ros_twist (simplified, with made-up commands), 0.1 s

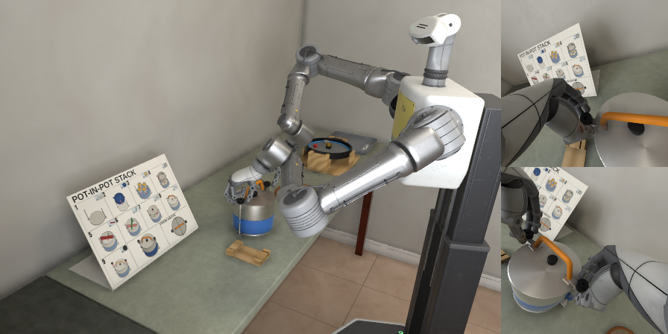R 537 -172 148, 3 13 -99, 98 -18 1, 29, tips 15 28 134, 26 74 135, 7 73 135, -11 44 69. L 615 -11 149, 1 -15 -99, -99 -15 1, 27, tips 15 -29 134, 25 -72 135, 7 -73 135, -11 -43 68. Base. Camera 439 1290 822, 10 -92 -39, -99 -13 4

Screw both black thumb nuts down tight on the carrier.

right_twist: {linear: {x: 0.002, y: -0.013, z: 0.006}, angular: {x: 0.00, y: 0.00, z: 0.57}}
right_gripper: {position: 0.024}
right_thumb: {thumb_x: 0.006, thumb_y: 0.043, thumb_z: -0.001}
right_index: {index_x: 0.000, index_y: -0.036, index_z: 0.000}
right_middle: {middle_x: 0.000, middle_y: -0.032, middle_z: -0.002}
right_ring: {ring_x: 0.000, ring_y: 0.000, ring_z: 0.000}
left_twist: {linear: {x: -0.006, y: -0.007, z: -0.004}, angular: {x: 0.00, y: -0.02, z: 0.68}}
left_gripper: {position: 0.023}
left_thumb: {thumb_x: 0.007, thumb_y: -0.031, thumb_z: -0.001}
left_index: {index_x: 0.000, index_y: 0.044, index_z: 0.000}
left_middle: {middle_x: 0.000, middle_y: 0.037, middle_z: 0.000}
left_ring: {ring_x: 0.000, ring_y: 0.000, ring_z: 0.000}
cmd_vel: {linear: {x: 0.000, y: 0.000}, angular: {z: 0.00}}
